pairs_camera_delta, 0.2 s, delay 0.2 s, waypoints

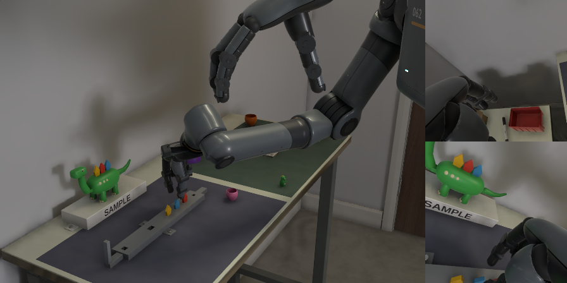R -84 112 1227, 0 92 39, -51 -33 80, 9, tips 17 28 124, 25 64 125, 6 44 75, -13 40 66. L 68 -70 632, 0 93 38, 100 -3 7, 96, tips 17 13 122, 29 -106 123, 6 -107 125, -18 -107 121. Base. Camera 631, 0 -93 -38

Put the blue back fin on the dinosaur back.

R: position x=+0 y=+9 z=+4 rotation rx=+0.0 ry=-0.5 rz=-0.4 grip=+1 thumb thumb_x=+0 thumb_y=-1 thumb_z=+0 index index_x=+1 index_y=+0 index_z=+0 middle middle_x=+0 middle_y=+1 middle_z=+0 ring ring_x=+0 ring_y=+0 ring_z=+0 | L: position x=+0 y=+0 z=+0 | base forward=+0 left=+0 turn_left=+0.0
